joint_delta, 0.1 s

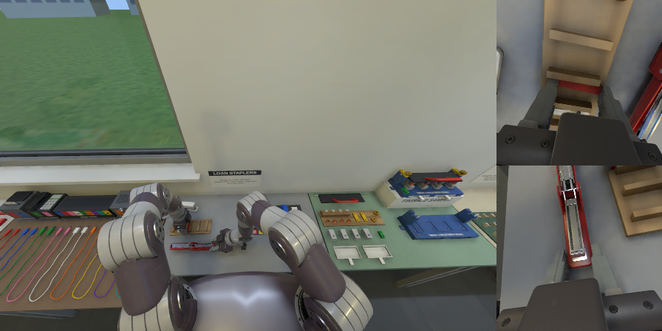R joints -35 61 45 71 -57 -45 3, 338 166 19, 1 73 -68, 100 0 1, 33. L joints 20 44 59 53 1 23 -109, 436 323 25, 0 0 -100, -100 -3 0, 56. Torso joints 795. Base. Camera 24 0 894, 71 -2 -70, -3 -100 0

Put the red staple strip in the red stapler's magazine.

R500502501498503502495467 L500501499499500501500498 B500500500
